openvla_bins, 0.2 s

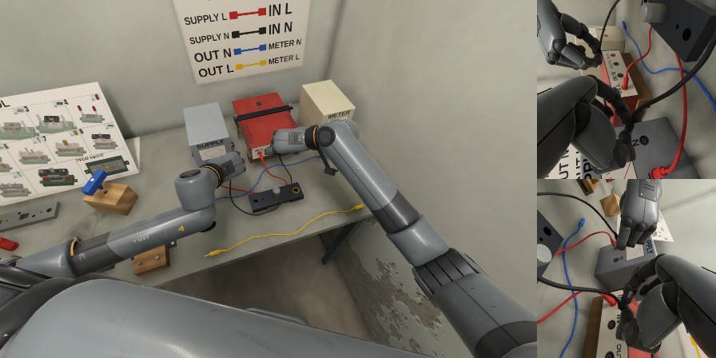R 28 -87 699, -25 6 97, -97 -7 -24, 0, tips 17 34 108, 25 56 110, 6 46 62, -14 44 55. L -128 -41 683, -35 -18 92, -88 39 -26, 0, tips 15 -35 108, 25 -56 110, 6 -45 63, -14 -43 56. Base. Head 12 55. Camera 635, 0 -58 -82

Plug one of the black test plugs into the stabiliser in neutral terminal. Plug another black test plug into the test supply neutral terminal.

128 128 128 128 128 128 0 128 128 128 128 128 128 128 128 129 128 127 129 128 128 128 128 128 128 2 128 128 128 128 128 128 128 128 128 128 128 128 128 128 128 128 128
